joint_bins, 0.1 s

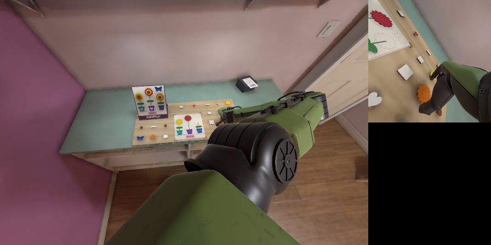R joints -50 69 95 -40 84, 235 -585 44, -18 -26 -95, 84 -55 -1, 49, tips 15 3 125, 15 91 126, 6 44 74, -10 40 66. Torso joints 814. Base. Head -46 57. Camera 98 -51 756, 37 -39 -84, -72 -69 0

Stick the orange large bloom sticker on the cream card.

128 128 127 129 128 130 128 128 128 128 128 128 128 128 128 128 128 128 128 128 128 128 128 128
